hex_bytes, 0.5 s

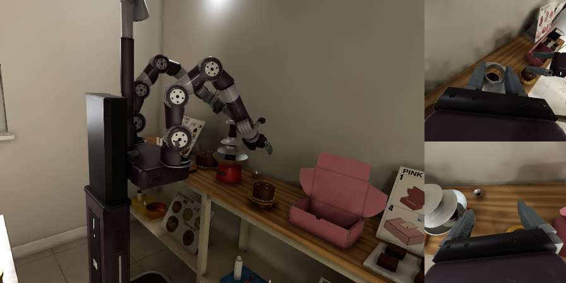R 257 300 1202, 48 60 64, 80 0 -60, 94. L 133 174 1410, 85 52 -12, -14 0 -99, 43. Base. Camera 543, 2 23 97, 100 -7 0

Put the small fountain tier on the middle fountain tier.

8008008008008008000007707F2843800800800A53800800800
